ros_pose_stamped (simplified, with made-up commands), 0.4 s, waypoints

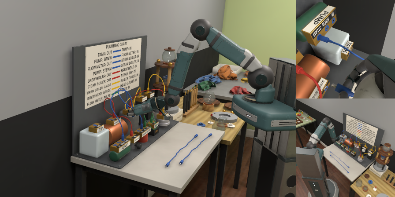R 572 -312 199, 32 -84 -45, 93 37 -3, 1, tips 18 34 106, 19 56 108, 6 45 63. Base. Camera 965 1376 777, -26 -93 -27, -97 25 6
pose: {position: {x: 0.5719, y: -0.3117, z: 0.1986}, orientation: {x: 0.469, y: 0.710, z: -0.306, w: 0.427}}
gripper: {position: 0.0013}
thumb: {thumb_x: 0.0175, thumb_y: 0.0344, thumb_z: 0.1063}
index: {index_x: 0.0191, index_y: 0.0562, index_z: 0.1081}
middle: {middle_x: 0.0063, middle_y: 0.0451, middle_z: 0.0631}
base: {forward: 0.0000, left: 0.0000, turn_left: 0.000}

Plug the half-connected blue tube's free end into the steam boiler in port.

pose: {position: {x: 0.6403, y: -0.3733, z: 0.1944}, orientation: {x: 0.478, y: 0.703, z: -0.313, w: 0.423}}
gripper: {position: 0.0000}
thumb: {thumb_x: 0.0205, thumb_y: 0.0544, thumb_z: 0.0950}
index: {index_x: 0.0227, index_y: 0.0364, index_z: 0.0931}
middle: {middle_x: 0.0063, middle_y: 0.0449, middle_z: 0.0632}
